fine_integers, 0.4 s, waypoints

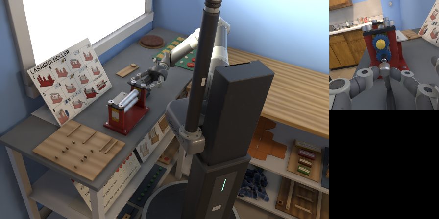R 445 149 936, -65 74 -16, 76 61 -24, 16, tips 0 -20 175, 30 96 176, 0 19 177, -30 103 174. Base. Camera -828 659 1870, 71 -35 -62, -39 -92 8
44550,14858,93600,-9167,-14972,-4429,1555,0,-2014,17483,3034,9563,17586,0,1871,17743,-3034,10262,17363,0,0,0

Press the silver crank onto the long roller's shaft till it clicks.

44357,15028,93501,-9196,-14999,-4398,103,0,67,16513,3034,9549,17595,0,-1551,15982,-3034,10777,17009,2,0,-1
